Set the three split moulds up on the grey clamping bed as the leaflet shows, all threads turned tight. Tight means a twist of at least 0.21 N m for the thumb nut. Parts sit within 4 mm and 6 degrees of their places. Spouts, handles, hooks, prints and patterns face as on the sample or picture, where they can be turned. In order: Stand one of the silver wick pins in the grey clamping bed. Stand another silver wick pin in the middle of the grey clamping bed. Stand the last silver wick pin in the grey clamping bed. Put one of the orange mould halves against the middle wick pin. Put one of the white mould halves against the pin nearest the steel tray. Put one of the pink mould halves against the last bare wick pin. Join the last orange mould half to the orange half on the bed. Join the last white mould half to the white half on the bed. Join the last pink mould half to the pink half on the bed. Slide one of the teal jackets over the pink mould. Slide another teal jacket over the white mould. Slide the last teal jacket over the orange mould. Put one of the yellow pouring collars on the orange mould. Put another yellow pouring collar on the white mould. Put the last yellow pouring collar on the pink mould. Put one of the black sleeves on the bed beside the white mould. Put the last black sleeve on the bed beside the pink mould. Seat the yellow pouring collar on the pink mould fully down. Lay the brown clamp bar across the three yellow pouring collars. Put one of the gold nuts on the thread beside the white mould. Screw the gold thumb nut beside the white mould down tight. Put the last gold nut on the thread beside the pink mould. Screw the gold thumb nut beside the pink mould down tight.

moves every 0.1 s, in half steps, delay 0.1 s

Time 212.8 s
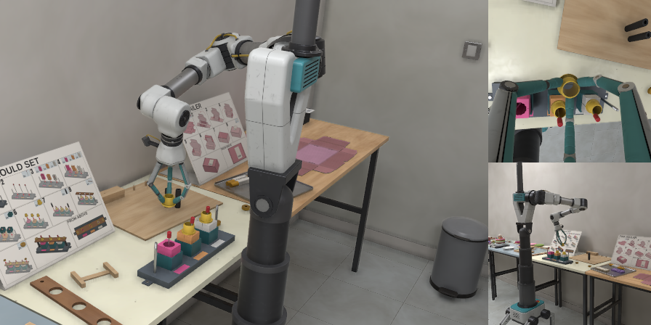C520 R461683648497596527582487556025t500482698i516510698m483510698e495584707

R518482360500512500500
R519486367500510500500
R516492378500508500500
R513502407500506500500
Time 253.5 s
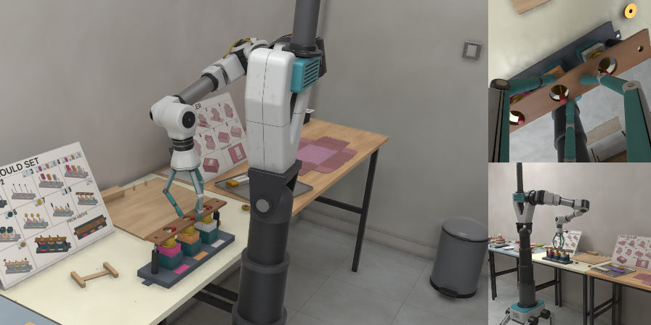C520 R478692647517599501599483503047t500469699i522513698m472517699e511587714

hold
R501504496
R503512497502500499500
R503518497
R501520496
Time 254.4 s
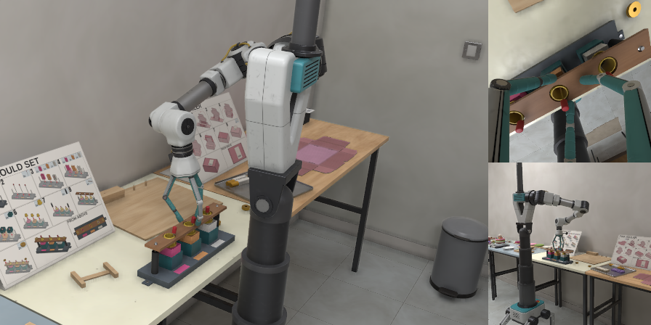C520 R478698647518598502598482503047t500469699i522513698m472517699e510590713

R501512496
hold
hold
Rm504497499
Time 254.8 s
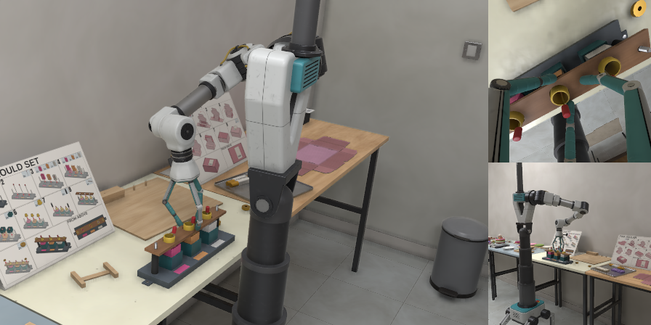C520 R478701647517598502598482503047t500469699i522513698m472517699e509592712

Rt500501500m501499500
Rt500499500m499500500
R502496499t500498500i501501500m499501500
R502478499t500497500i503501500m498501500
R502456500500498500500t500497500i504502500m497501500
R506430512498490501500t500495500i507504500m495503500e530458519
R511416525495480503500t500495500i509505501m495502500e549446526
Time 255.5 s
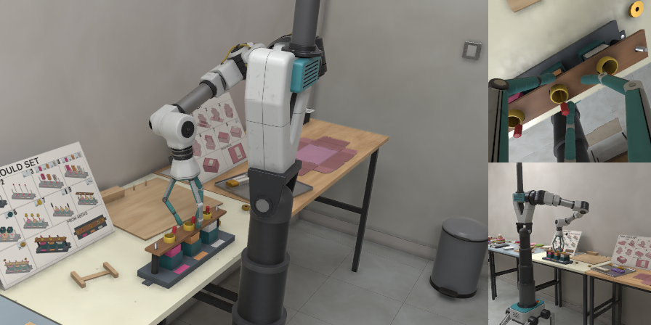C520 R478698647517598502598483503052t500466699i524515698m471519699e510590713

R520420546493460504500t500496500i508504501m497501500e576438534
R527436560491444504500
R531458569491430504500
R531476571490424506500
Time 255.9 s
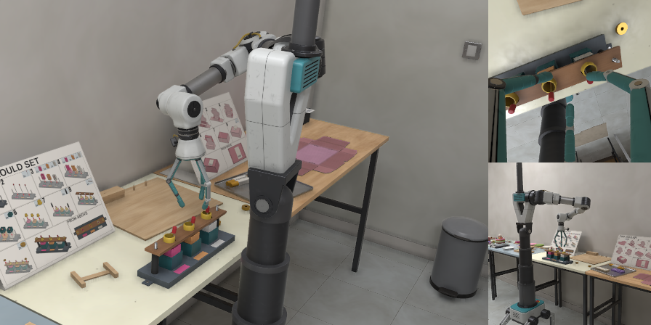C520 R481685654515599502596485523065t500461699i533519699m466520699e520581718

R530488566490420506500
R526494566490418506500
R526500564490418506500m499500500
R524504563492418506500
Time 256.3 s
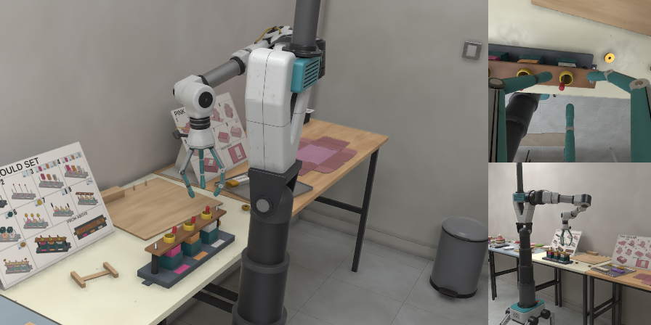C520 R485682666510599501576491564065t500461699i534519699m466520699e537576721

R526508564494418507500
R526510564494416507500
R528516566496418507500
R529522568496418507500
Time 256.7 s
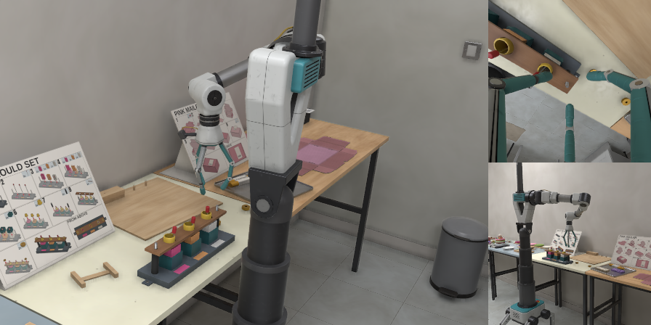C520 R489683677506600501537497593066t500461699i534519699m466520699e553575721

R531536571498422508500
R529550570498428508500
R525570559499444506500
R517588543499462504500
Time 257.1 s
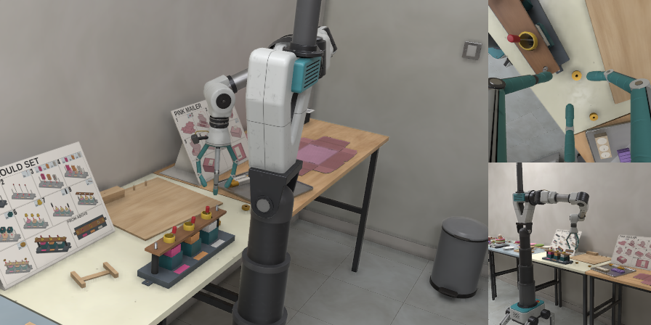C520 R494689690501600500491500600066t500461699i534519699m466520699e565574719

R512604521500480502500e461518507
R504608507e438522510
R502590500e439520508
R500566498e454522504
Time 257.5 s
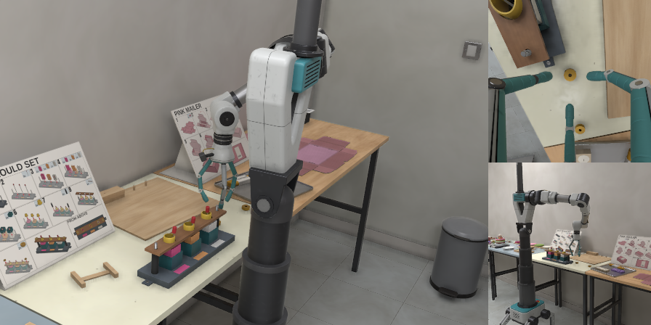C520 R496706696500600499474501597066t500461699i534519699m466520699e560577720

R503536497502500500500e479514501
hold
hold
hold
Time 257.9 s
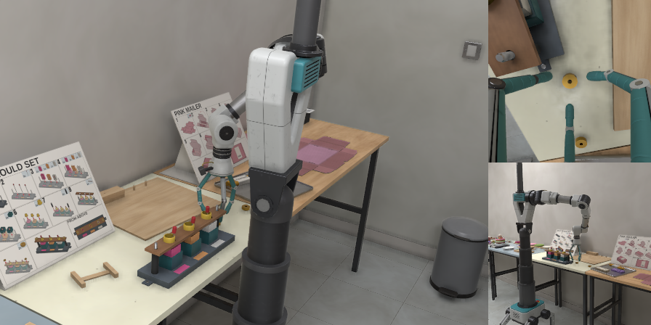C520 R496715696500600500474500597066t500461699i534519699m466520699e554580720

hold
Rt500502500i498499500m502498500
R501500496t500508500i493496500m507496500
R499514496t500512500i490494500m510494500
R499532496500498500500t500501500i499500500m501499500
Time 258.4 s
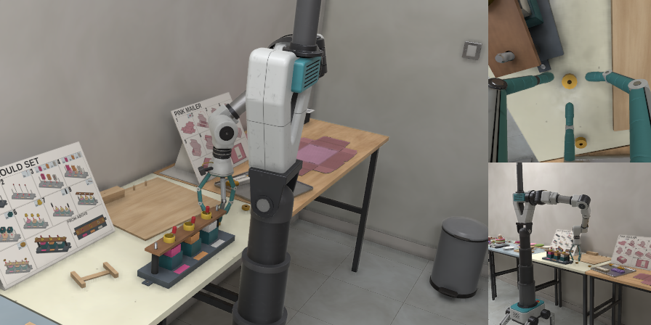C520 R496716696500600500474500597056t500466699i530517699m469518700e554580720

R501542496t500504499i495497499m506497499
R500538498t500502500i499499500m502499500
R500522498i497498500m504498500
R501508496t500499501i501500501m500500501
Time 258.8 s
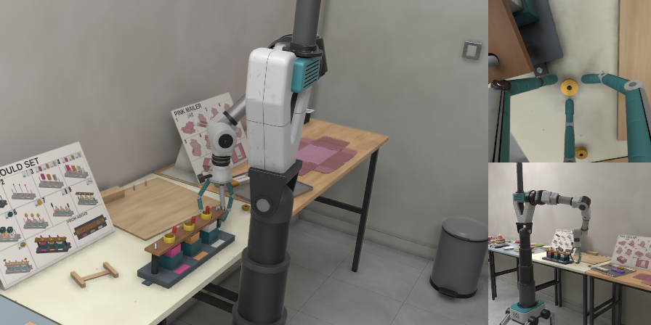C520 R496722696500600500473500596044t500472699i525514699m475514699e550582720

Rt500503499i495497499m506497499
Rt500502500i499499500m502499500
Ri497498499m503498499
Ri500500501m501499501
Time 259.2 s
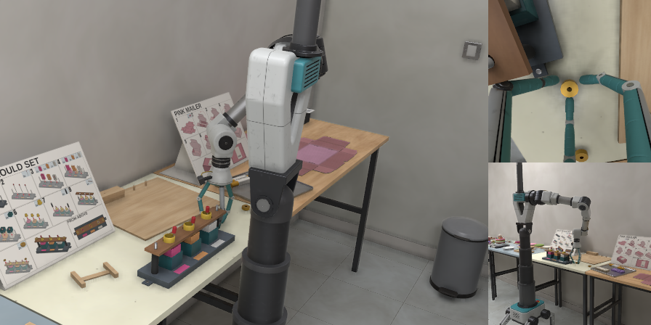C520 R496723696500600500473500596038t500474699i522513699m479512699e549583720

Rt500504501i495497501m503498501
R500500498t500504500i493496501m503498500
Rt500505500i496498500m505497500
Rt500506500i496498500
Rt500504499i495498498m506497498
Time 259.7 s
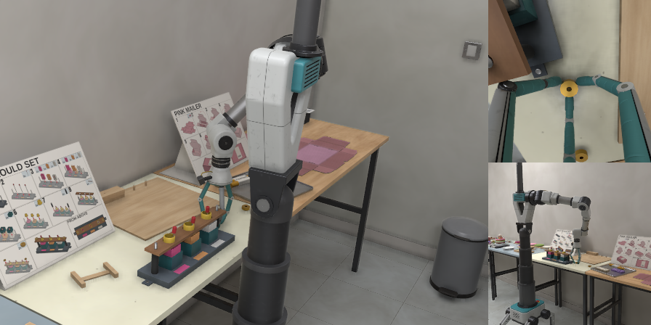C520 R496723696500600500473500596028t500479699i517510700m482510700e549583720

Rt500508497i488494496m512494496
Rt500512495i483490493m518490493
R501494496t500513496
R503480497i485490494
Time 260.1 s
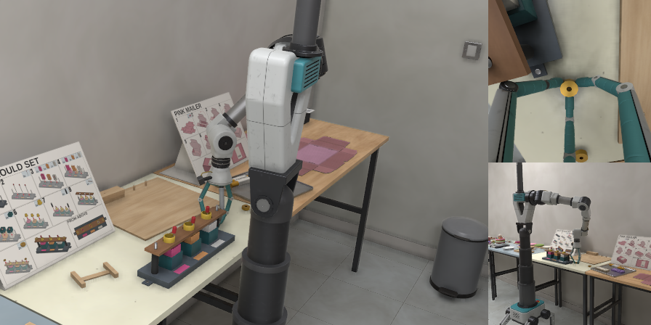C520 R495723696500600500473500596023t500481698i515509699m484509699e549583720

R501458496
R501428494500498500500
R501402488500494500500t500511497
R503386480500482500500
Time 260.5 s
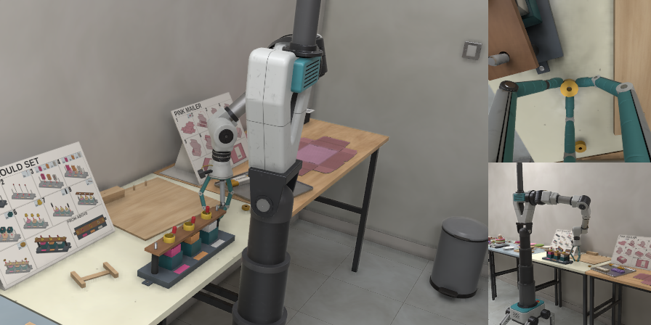C520 R496716696500600500473500596023t500482698i515509699m484509699e553581720

R501384469500468500500
R501400461500452498500
R500422455500440498500
R499446452500430498500i485489494m515490494
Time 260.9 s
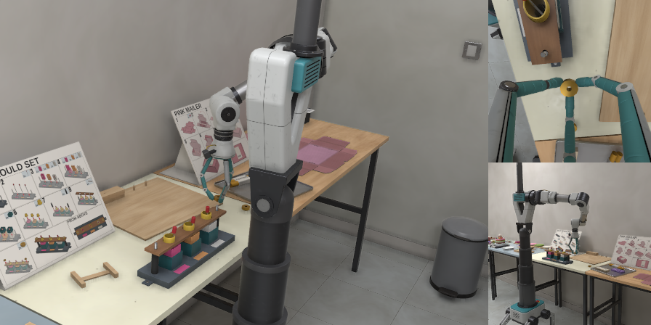C520 R496697691500600500454500589023t500481698i515509699m485509699e564575719

R501464453500426500500
R499476452500424500500
R499482451500424500500
R501488451500430500500e481498504
